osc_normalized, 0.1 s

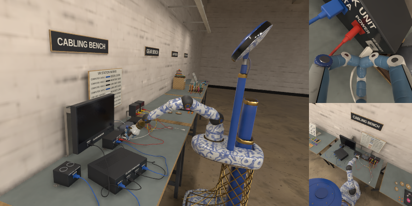R 726 246 41, 65 2 -76, 29 -93 23, 0, tips 0 -8 134, 5 3 131, -7 7 135. Base. Camera 97 1527 702, 30 -92 -24, -95 -32 6

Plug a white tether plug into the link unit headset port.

[0.010, 0.002, 0.001, 0.000, 0.000, 0.000, 0.80, 0.000, 0.006, -0.003, -0.003, 0.000, -0.006, 0.003, -0.003, -0.006, 0.000, 0.000, 0.000]
